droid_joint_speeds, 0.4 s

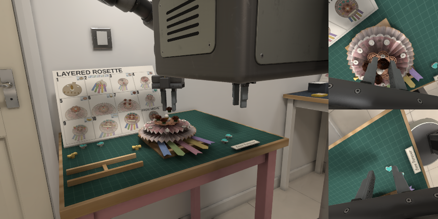R joints 101 37 -116 135 -70 -7 109, 378 -246 123, 0 0 -100, -97 23 0, 38. L joints 100 -8 -117 83 -62 14 -43, 504 -27 113, 0 0 -100, -70 -71 0, 24. Torso joints 756. Base. Camera -167 301 279, 89 -41 -22, -43 -90 -5

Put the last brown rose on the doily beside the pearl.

[0.00, 0.00, 0.00, 0.00, 0.00, 0.00, 0.00, 0.66, -0.07, -0.01, -0.04, -0.05, 0.03, -0.05, -0.03, 0.82, 0.000, 0.000, 0.000, 0.000]
